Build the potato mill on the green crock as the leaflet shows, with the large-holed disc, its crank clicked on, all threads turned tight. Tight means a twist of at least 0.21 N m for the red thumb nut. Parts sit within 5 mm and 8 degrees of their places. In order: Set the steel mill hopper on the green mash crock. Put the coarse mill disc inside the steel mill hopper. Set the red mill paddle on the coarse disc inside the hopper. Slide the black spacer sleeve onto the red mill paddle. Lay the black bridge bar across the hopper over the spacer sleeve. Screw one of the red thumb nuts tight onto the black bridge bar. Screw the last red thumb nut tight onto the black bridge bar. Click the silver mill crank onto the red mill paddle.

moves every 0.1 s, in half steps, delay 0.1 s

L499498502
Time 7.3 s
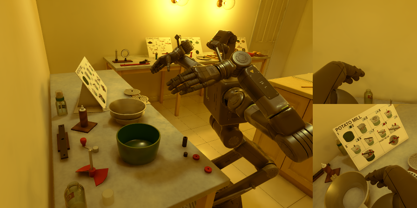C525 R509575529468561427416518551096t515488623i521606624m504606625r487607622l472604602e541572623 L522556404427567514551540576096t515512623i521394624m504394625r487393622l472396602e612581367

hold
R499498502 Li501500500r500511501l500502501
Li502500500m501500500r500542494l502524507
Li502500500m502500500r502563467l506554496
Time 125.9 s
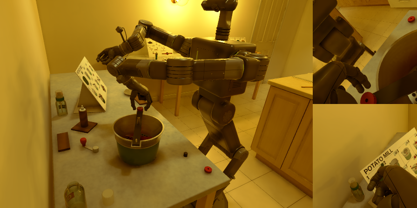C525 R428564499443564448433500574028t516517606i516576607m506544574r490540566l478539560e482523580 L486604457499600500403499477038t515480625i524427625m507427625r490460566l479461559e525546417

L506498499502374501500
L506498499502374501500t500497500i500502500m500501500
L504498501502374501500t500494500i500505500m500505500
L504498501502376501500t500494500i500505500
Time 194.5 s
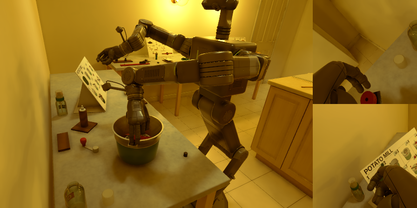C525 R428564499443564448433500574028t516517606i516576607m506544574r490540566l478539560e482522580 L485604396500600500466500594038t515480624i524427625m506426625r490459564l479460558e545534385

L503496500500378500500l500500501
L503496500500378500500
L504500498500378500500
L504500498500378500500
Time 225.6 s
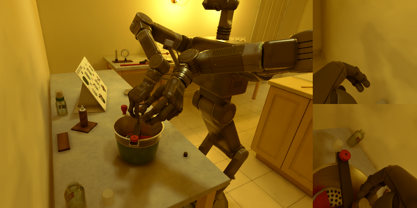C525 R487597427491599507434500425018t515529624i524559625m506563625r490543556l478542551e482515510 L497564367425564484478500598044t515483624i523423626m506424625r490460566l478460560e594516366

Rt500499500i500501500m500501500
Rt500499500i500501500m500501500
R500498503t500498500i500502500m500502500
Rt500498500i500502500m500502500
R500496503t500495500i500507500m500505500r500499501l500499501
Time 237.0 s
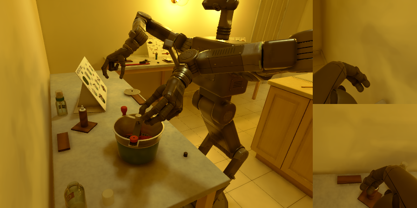C525 R454569465500591458400500500050t514514625i524579626m506580626r490541566l479540559e479512564 L496564368425564484478500598044t515483624i523423626m506424625r490460566l478460560e594516366

done
